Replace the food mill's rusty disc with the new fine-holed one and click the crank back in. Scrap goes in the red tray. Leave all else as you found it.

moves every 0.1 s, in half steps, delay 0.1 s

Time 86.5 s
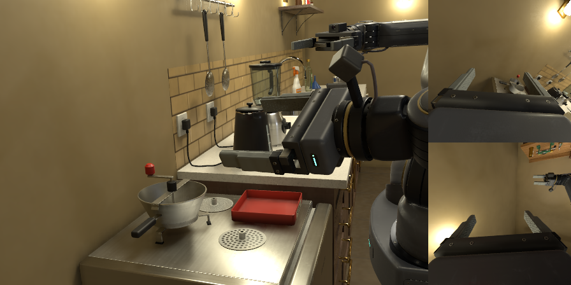C513 R559503511422507438563504422110e682499539 L508527384419507558551458575110e593479403

R466534520522496500460 L482518570489506495460
R456542527528496501500 L479524589487508495460
R450550531534496501500 L475528598485508494468
R445556534536494502460 L473530601483508493500
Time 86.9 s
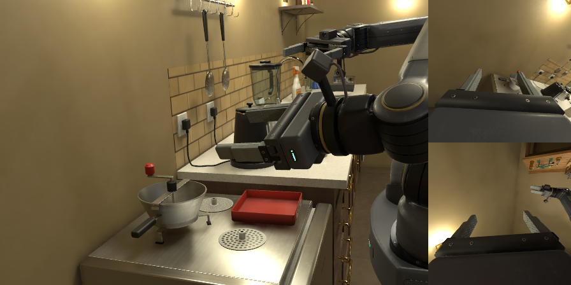C513 R552510515424516437564516425099e674494541 L505531397422514561553462576073e597478406

R442556535536492502460 L475530602483508493500
R442556535536490502462 L475530602483510493500
R445556534536490502500 L474530600483510493500
R445556534537490500500 L474530600483510493500
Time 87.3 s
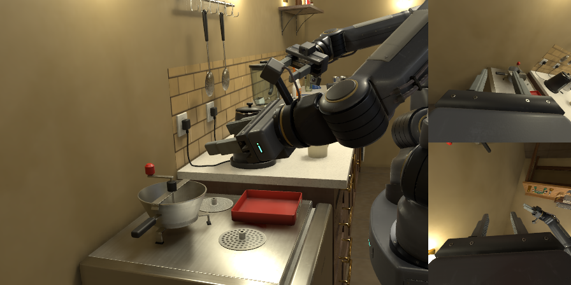C513 R540522522427532439568536437041e657486543 L499538419427525564556469577055e601478406

R447556534537488500500 L477530599485510494500
R447556534536486502500 L476530600485510494500
R447556534534484501500 L476530600484510496500
R447554534533484499500 L476528600483512495500
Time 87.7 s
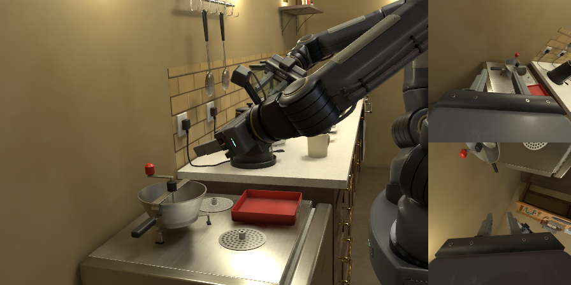C513 R528534530432547443573552456032e639482543 L493544441433536565561475576055e597479401

R444556535533484499500 L476530600483512493500
R448552532532484500500 L476528594485510494500
R453548530530482500500 L479524589486510496500
R458542528526484500500 L480520580488510497500
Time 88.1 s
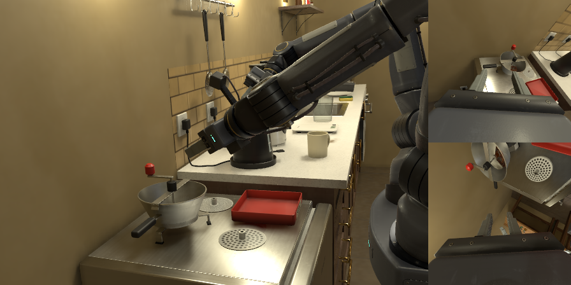C513 R515547537440561448578559479032e620482543 L487551463441547566566482573055e581483392

R463540526524486499500 L482520575488508497500
R467536523522486498500 L485518567488508497500
R467534523520486498500 L488516566490508498500
R466536525520484498500 L486520570490508498500
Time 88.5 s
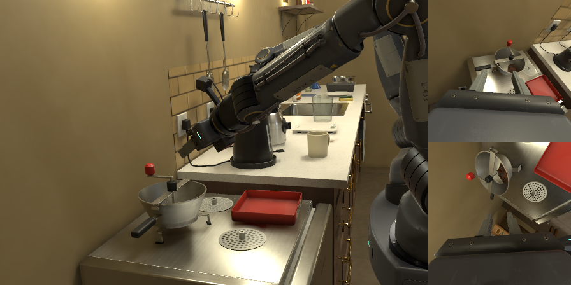C513 R506556543447571454580560500032e606485543 L483556479446554565571487570055e566486397

R457546530525480497500 L481524583486510496500
R449552533527478498500 L477526597484512496500
R448558532528476496500 L478528601484514498500
R453562526528474494500 L478532599484514498500e456524601
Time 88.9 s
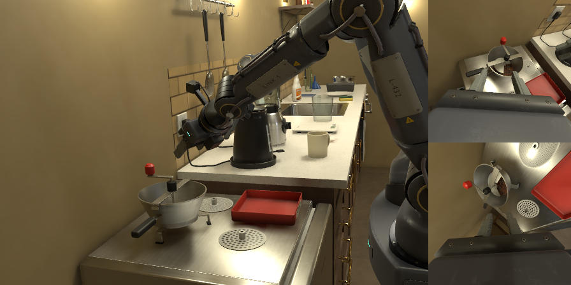C513 R497565549454579460579557522032e592491544 L478561497453562563575491565055e557486414

R458566517528474494500 L477538592484514498500e455534598
R467566512526474495500 L476546583484512496500e457542593
R475564503521476496500 L476554574486512496500
R484554498518480494500 L478556558487512499500
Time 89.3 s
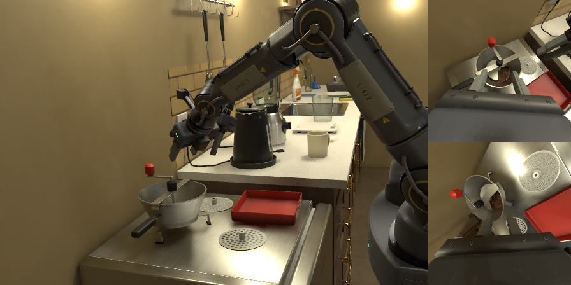C513 R487580554465588469575546548032e576502543 L472570517461571559581497558055e548493436

R489540495514486497500 L484546539492508499500
R493524495509492499500 L491528522494504500500
R500510496504496500500 L498512510
hold
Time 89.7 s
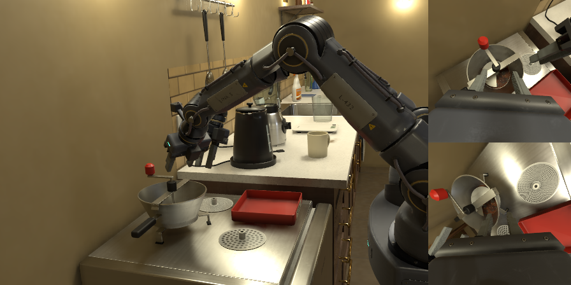C513 R484589553471592474570539560032e570508541 L468580527466576556585500553055e542501447

hold
hold
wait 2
R503496497 L502496496
hold
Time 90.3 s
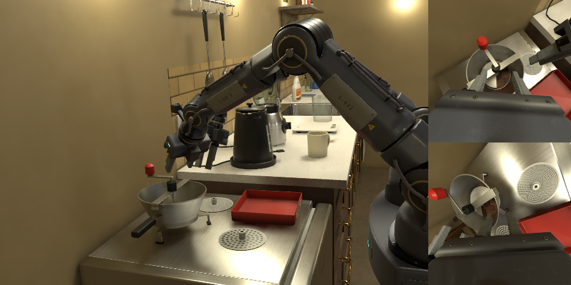C513 R484590553471592475569538561032e570508541 L468581528465576556585500553055e542502448

hold
hold
R496516494e484514491 L496512498
R488534486500498500500e476524490 L490526502
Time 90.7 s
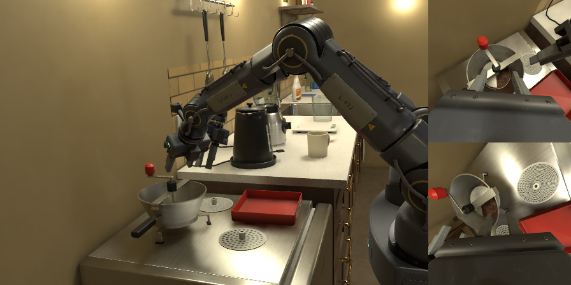C513 R484590553471592475569538561032e570507541 L468580527465576556585500553055e542502448

R481552479 L481540509
R479560478 L478546517
R481564479 L481546520
R483558482 L485538522
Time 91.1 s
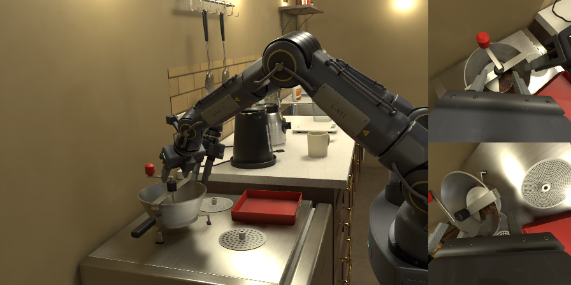C513 R480602549472592474569538562032e564513539 L464590530466576555585500553055e537507451

R489546485 L490526520502500501500
R492532488 L494518515
R496514494 L497508507
hold
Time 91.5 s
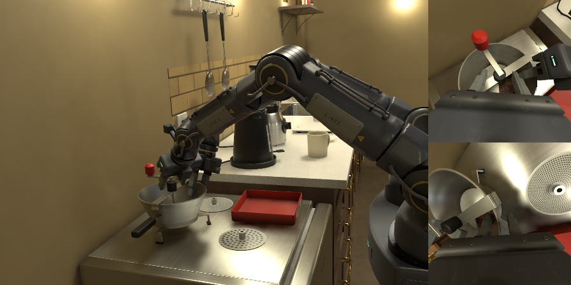C513 R477611546472592474569538562032e560520539 L461595534466575556585500553055e534514454

hold
hold
R503498499500500500468 L501498498500500500460
L501498498500500500460
L503498499500500500460
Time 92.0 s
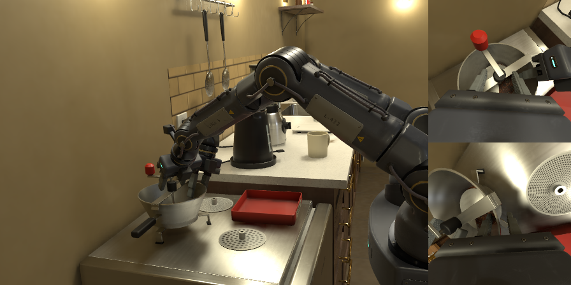C513 R477611546472592474569538562032e560520539 L461596534466575556585500553053e534514455

L503498499500500500460
L503498499500500500469
hold
hold
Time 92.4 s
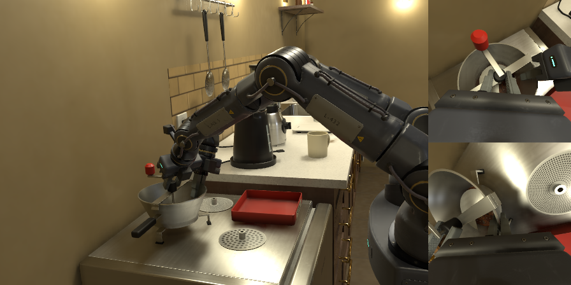C513 R477611546472592474570538561004e560520538 L461596534465575556585500553026e534514455

R503498499
R503500499 L503494499
R503504499 L503486499
R503508499503494503500 L502476501
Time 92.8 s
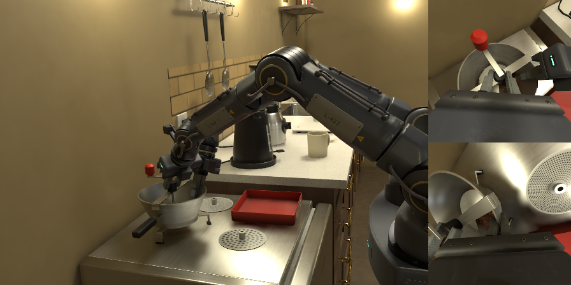C513 R477611546472593474571538560003e560520538 L461596534466576555585499553026e534514455

R504512500 L501466503
R504516500 L498458504
R506520500 L498454506
R510524498 L498450504
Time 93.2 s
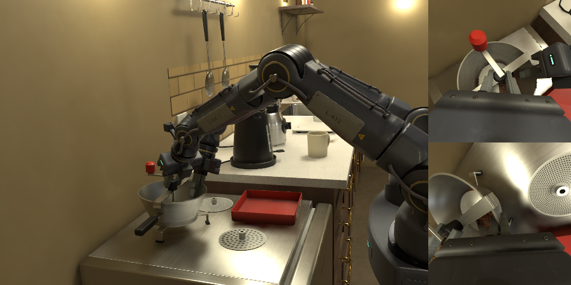C513 R476610546469591473568541560003e560520539 L462594533466578553585501553026e535513456

R512528498 L498448504
L503482493
R512526496
hold
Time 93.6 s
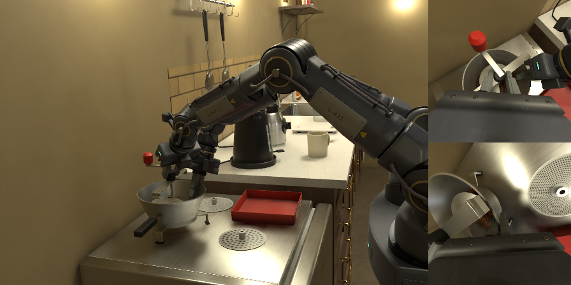C513 R475611547471592474569539560003e559521539 L461587534466575556585500553026e536511454

hold
L503498499
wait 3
L504498502
hold
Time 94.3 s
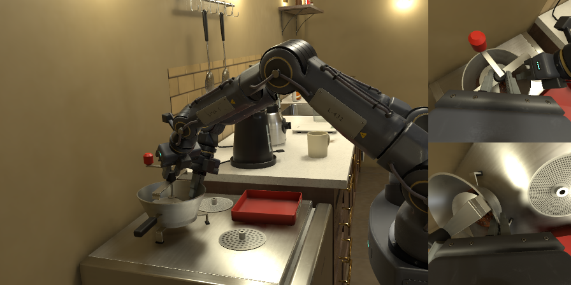C513 R476611547471592474569539560003e559521539 L461588534466576556585500553026e536511454

L503496499
hold
hold
R515514495
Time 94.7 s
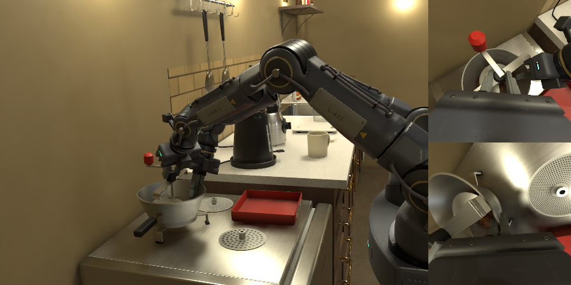C513 R476611547471592474569539560003e559521539 L462588534466576556585500553026e536511455

R515506495503496499512
R512504496
hold
hold
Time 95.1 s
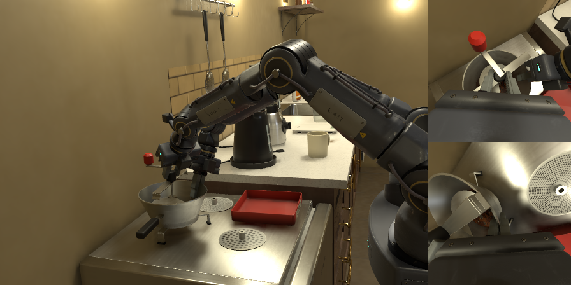C513 R476611546471592475570538561003e560520538 L461588534466576556585500553026e536511454

hold
hold
R503494499
R507478503
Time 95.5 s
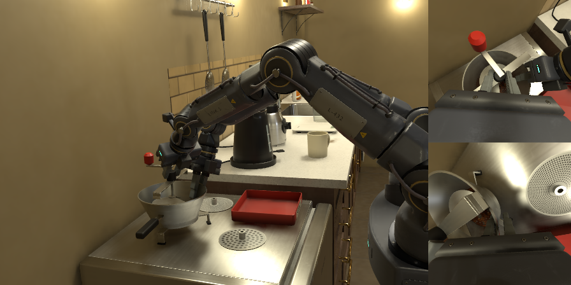C513 R477611546472592475569538562015e560520539 L462587534466576556585500553026e537511454

R514456508
R522436515
R530428521500500500525 L503494499
R548436524 L503476499
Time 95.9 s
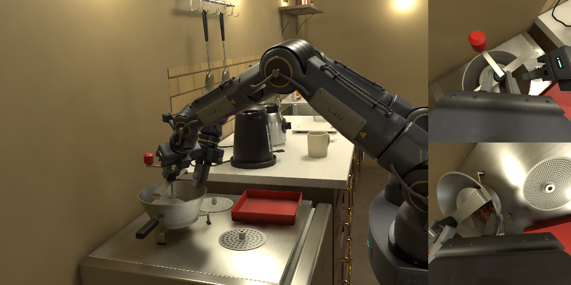C513 R480602549471592474569538562015e563515539 L462588534466576556585500553026e536511454

R558452522503496499500 L501454498
R534472501514484504500 L502430496
R496488479525470508500 L497420486
R460500460531462509500 L485434457502496501500
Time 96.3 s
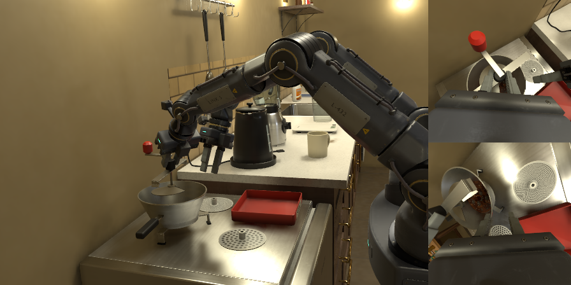C513 R488593551471593478563536569040e572505540 L462577534466576556585500553026e539508454

R439506453533460509500 L472454426502492501500
R430508449535458510500 L465478406500492500500
R433506453534460512500 L466490399500492500500
R433504453532462511500 L463496396500490500500
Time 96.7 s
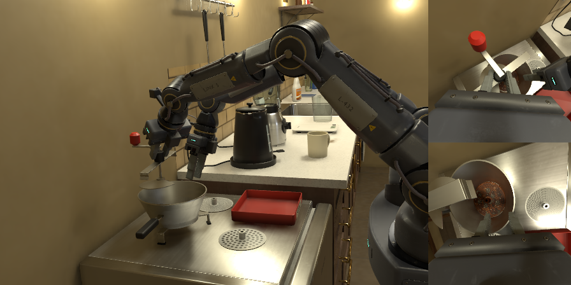C513 R475594542469595493536519591040e566509531 L455569518463575554582499557026e540502446

R440502458528464510500 L463496396499490502500e487496443
R453502468523472507500 L464496399499492502500e486498444
R470502479515482506500 L465494401500492500500e488500452
R485500489509490504500 L466494404500490500500e490502457
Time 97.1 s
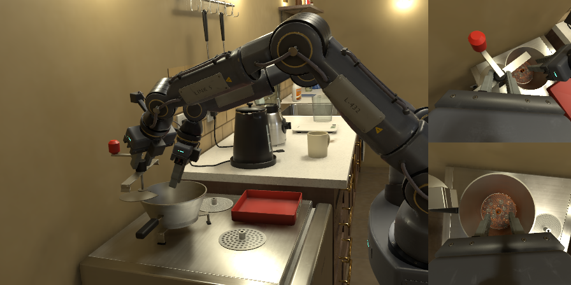C513 R463595534464593503513502599040e559516522 L447569496459575552578500562026e538500433

L471496414500492500500
R504498502 L478496433499494502500
L485498453499496502500
L494498478
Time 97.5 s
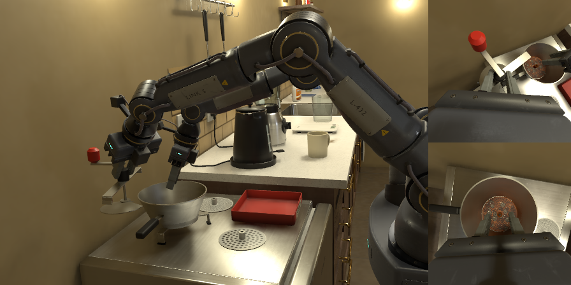C513 R461595533463593504510499599040e558517520 L441568479457575549575500566026e537500424

L500496494500498500500
hold
hold
hold
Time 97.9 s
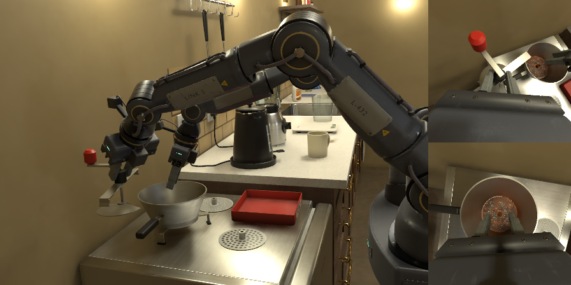C513 R462595533463593504510499599040e558517520 L440568477456576549574500567026e537500423

hold
hold
R504498502
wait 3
R505518498
R506540496497500501500
R506560496
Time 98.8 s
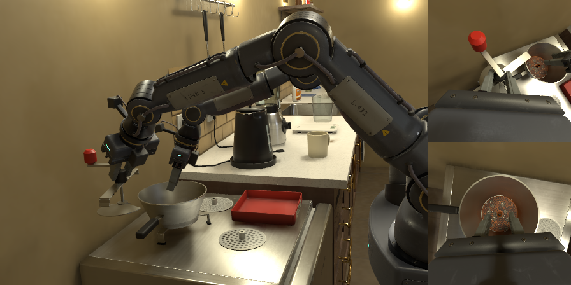C513 R462598533463593504510500599040e558518520 L440568477456576549574500567026e537500423

R504568500
R503566499
R503556499
R503542499
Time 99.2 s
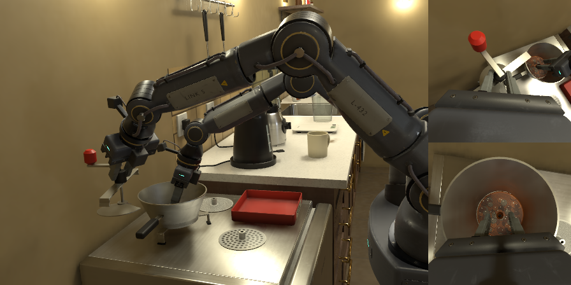C513 R462612532463593503510500599040e555523521 L440568477456576549574500567026e537500423

R504528500
R504514500
R502502501
R502498501
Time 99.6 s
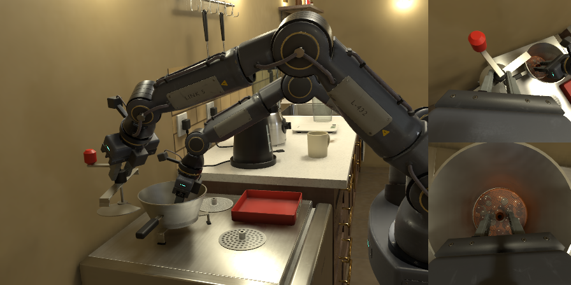C513 R462618532463593503510501599040e553526521 L440568477456576549574500567026e537500423

R502498501500500500460
hold
hold
hold
hold
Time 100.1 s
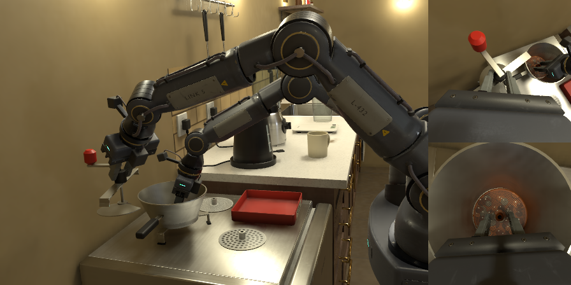C513 R462618532463593503510500599033e553527521 L440568477456576549574500567026e537500423

hold
hold
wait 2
R504494500
R504490500
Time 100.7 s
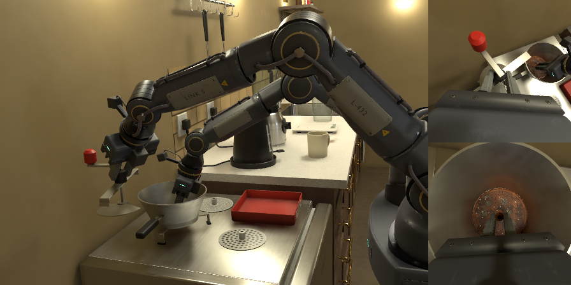C513 R462618532463593503510500599017e553527521 L440568477456576549574500567026e537500423

R502486501
R502482501
R502480501e501496492
R504480502
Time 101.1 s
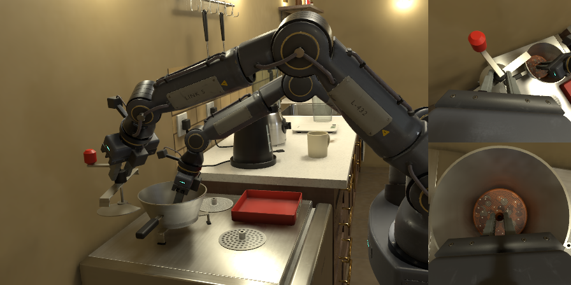C513 R462615532463593503510501599017e554525521 L440568477456576549574500567026e537500423

R504486500
hold
R502498501
hold
